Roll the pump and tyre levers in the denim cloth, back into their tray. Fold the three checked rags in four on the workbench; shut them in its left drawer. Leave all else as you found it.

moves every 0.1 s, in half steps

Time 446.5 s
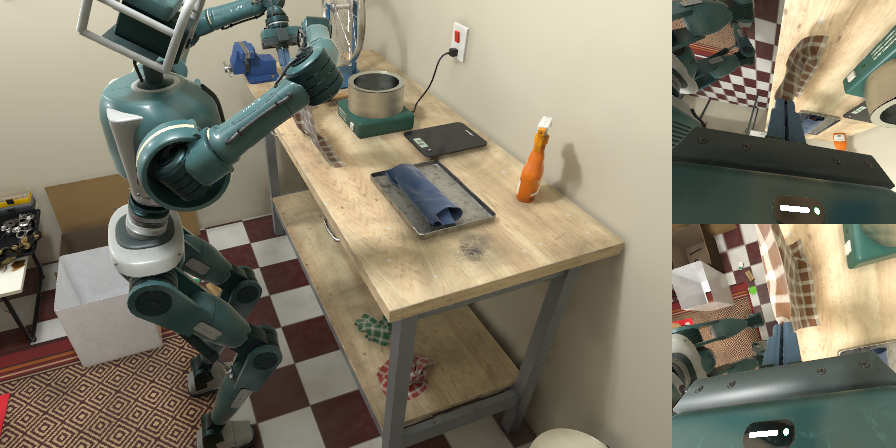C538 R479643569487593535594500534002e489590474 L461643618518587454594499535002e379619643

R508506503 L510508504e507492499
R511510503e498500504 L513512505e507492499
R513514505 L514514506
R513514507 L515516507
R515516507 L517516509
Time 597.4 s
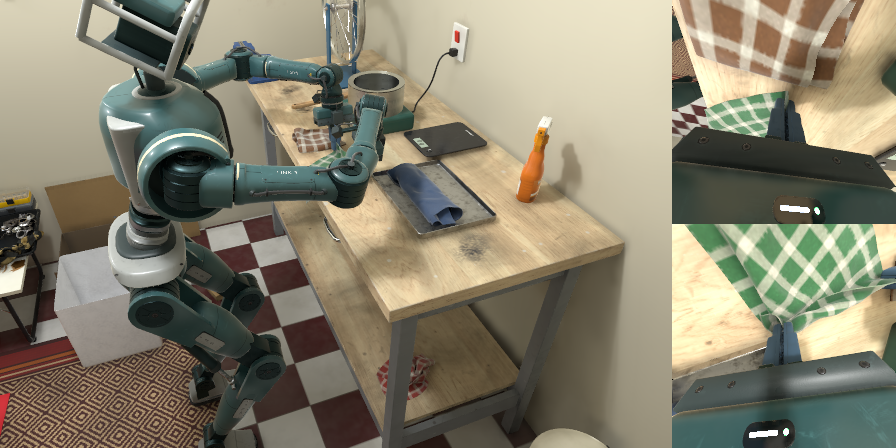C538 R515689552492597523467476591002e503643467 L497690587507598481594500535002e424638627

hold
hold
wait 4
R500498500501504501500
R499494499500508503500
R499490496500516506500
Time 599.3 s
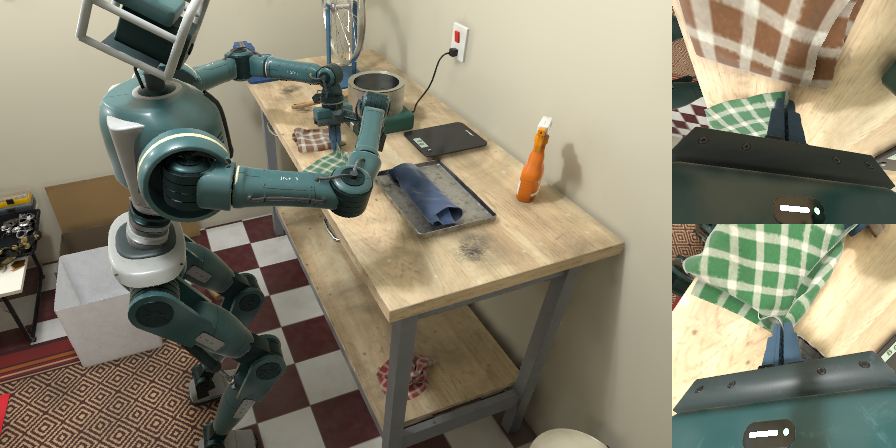C538 R514682548488595530528474592003e504643459 L497690587507598481594500535002e424639627

R502498493500526508500
R500498494498518507500
R500500497498510504500
R499500499501506501500
R500500500
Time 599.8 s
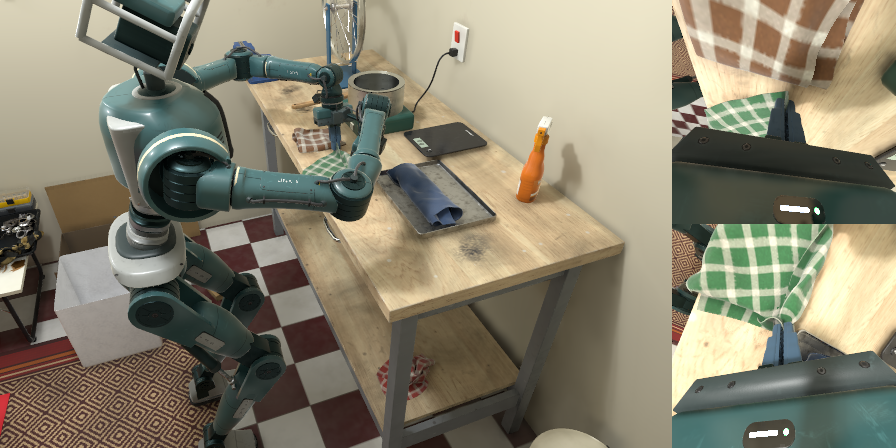C538 R514682546488594532544476587003e504644456 L497690587507598481594500535002e424639627

R500500500500500500500
hold
hold
R501500499500504503500
R502500496500510503500
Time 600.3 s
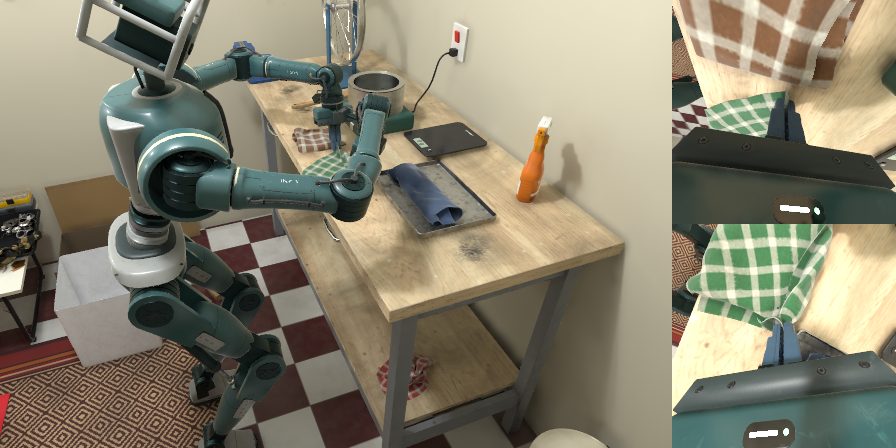C538 R514682546488594532544476587003e504644456 L497690587507598481594500535002e424638627

R502500493500518506500
R502498490500522508500
R502498490500524511500
R500498492500524511500
R499500493500520508500
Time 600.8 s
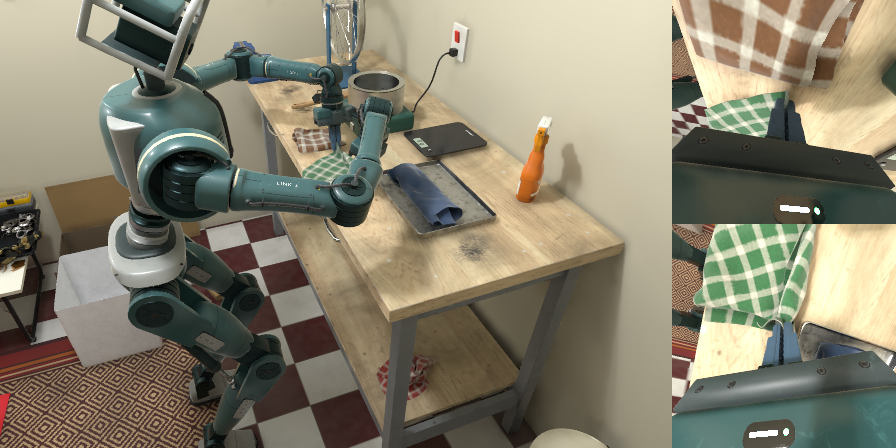C538 R514681544487593535563481575003e504645453 L497690587507598481594500535002e424639627

R500500494500514506500
hold
hold
hold
hold
R500500497499506501500
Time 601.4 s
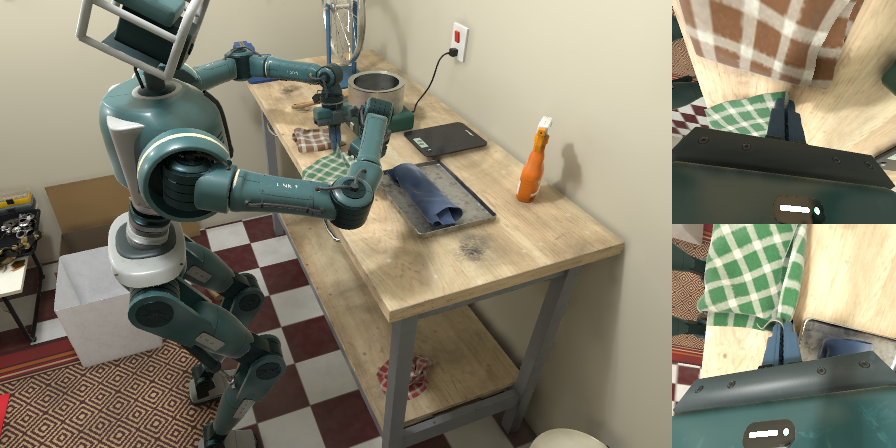C538 R514681543487592536568482571003e504645452 L497690587507598481594500535002e424639627

R502500496497514506500
R503500492497522508500
R504500490497526508500
R503500492497522508500
R503500494497516506500
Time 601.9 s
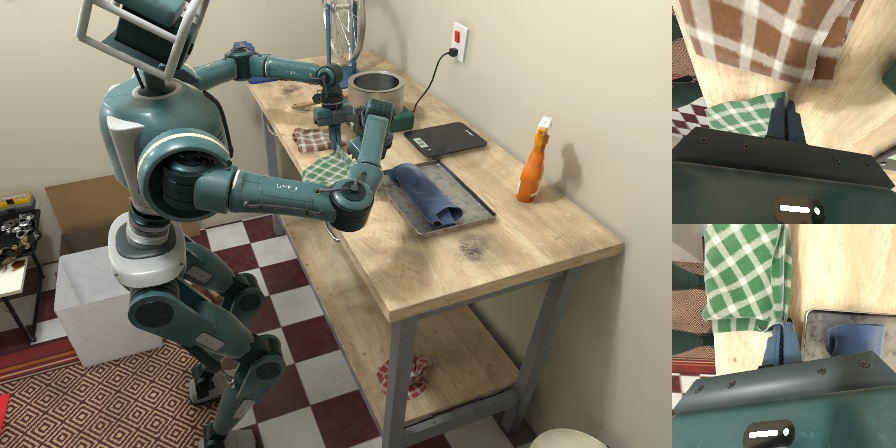C538 R515681541487592536581489558003e504646450 L497690587507598481594500535002e424639627

R502500496497510503500
hold
hold
R503500497499506501500
R503500494497514506500
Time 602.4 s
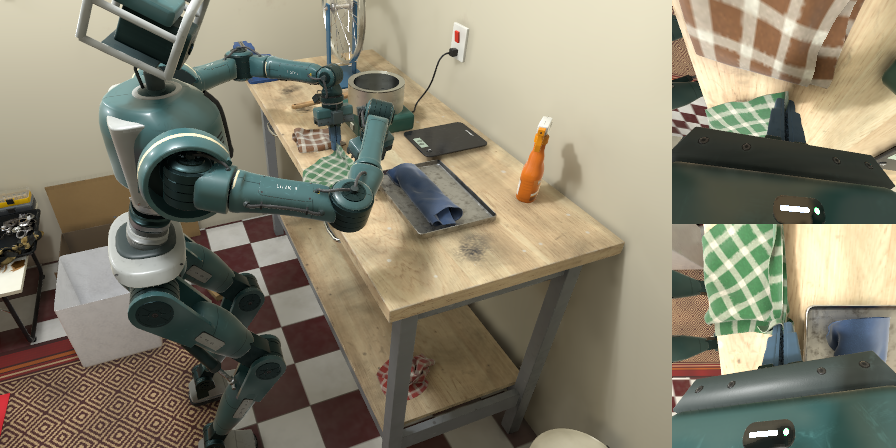C538 R515682541487593536585491553003e504646450 L497690587507598481594500535002e424639627

R503500492497520508500
R506500489496526510500
R504498490496524507500
R503498492497516506500
R504500493497508503500
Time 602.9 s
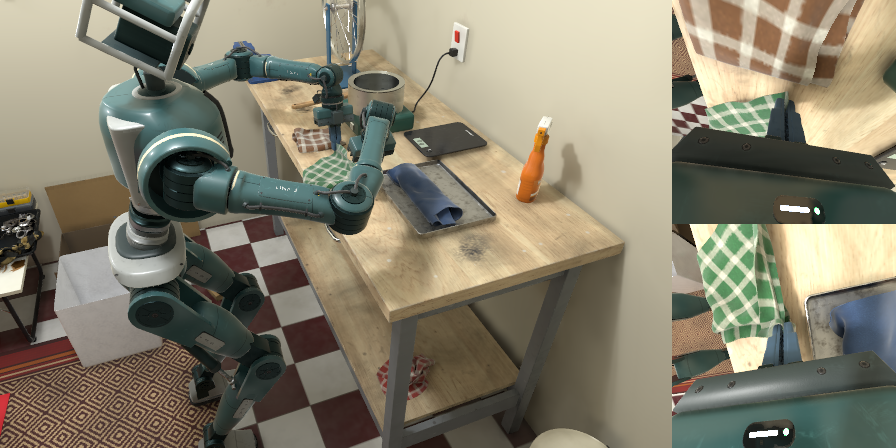C538 R515681540487592536593499537003e504646448 L497690587507598480594500535002e424639627

hold
hold
hold
R502502496
R500504497
R501510499
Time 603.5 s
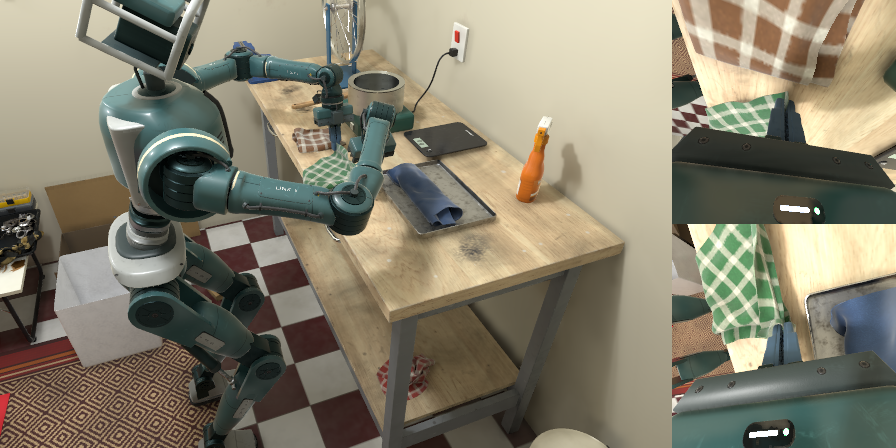C538 R515682539487592536594500535003e504646448 L497690587508598480594500535002e424639627

R501514499496500498500
R500518500
R500520500496500498500
R500518500496500498500
R499516499496500498500
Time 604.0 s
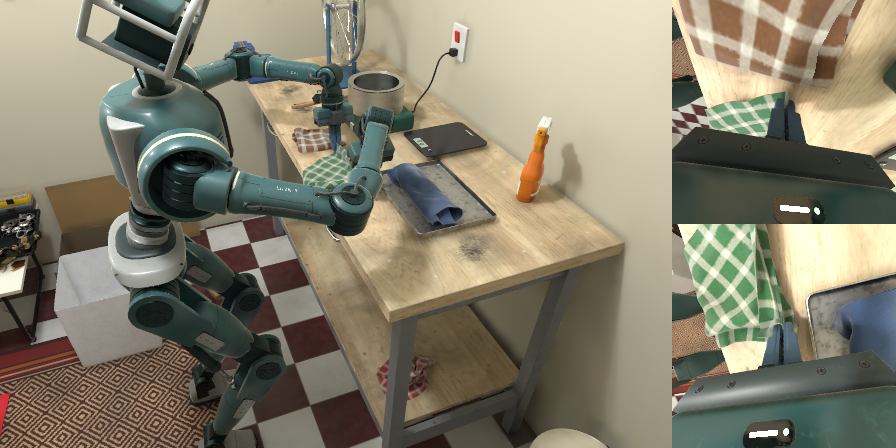C538 R515686540487593534594500535003e504647449 L497690587507598481594500535002e424639627

R499514499
R500510500
hold
R501502499499500499500
hold
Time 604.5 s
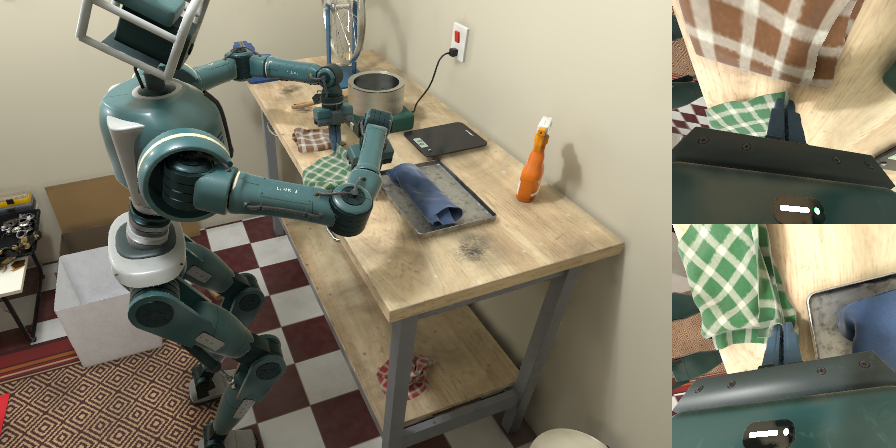C538 R515688540488594533594500535003e503648450 L497690587507598481594500535002e424639627

hold
R501500499499500499515
hold
R503500500
R503500500
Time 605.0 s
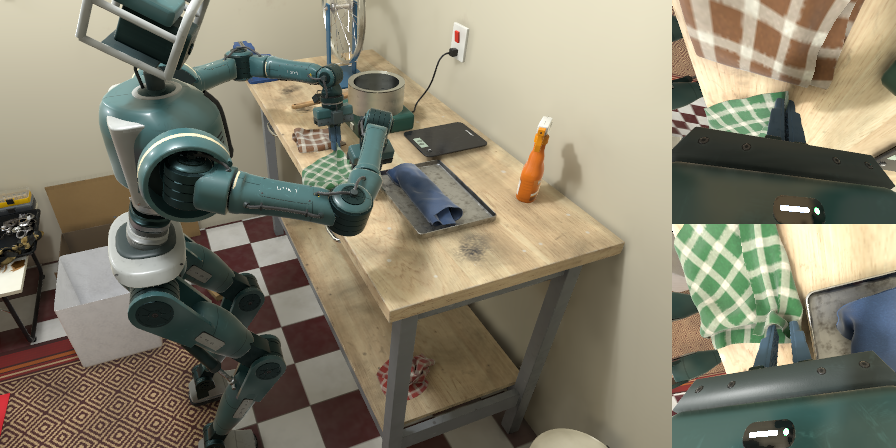C538 R515688540489594532594499534018e504648450 L497690587507598481594500535002e424639627

R503500500
R503500500 L500500500
hold
hold
R501496499
R502494496499500501500
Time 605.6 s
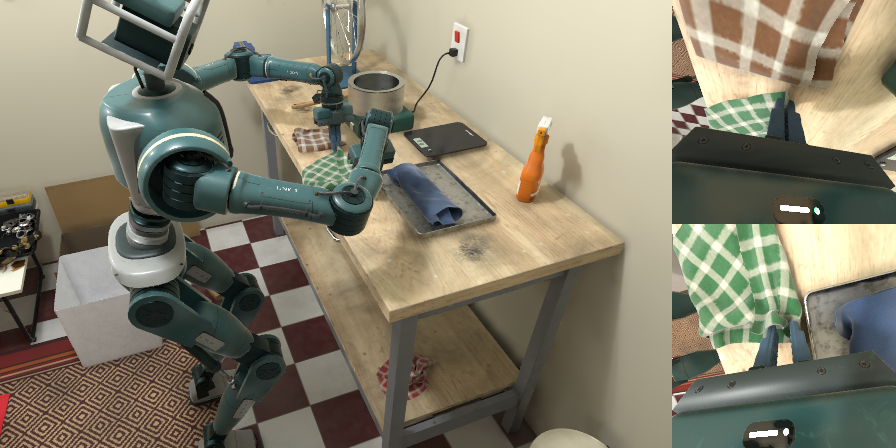C538 R516688540489594532594499535018e504648450 L497690587507598481594500535002e424639627

R503488492
R503482489497500500500
R502478484496500498500
R502476484496500498500
R500476486496500498500
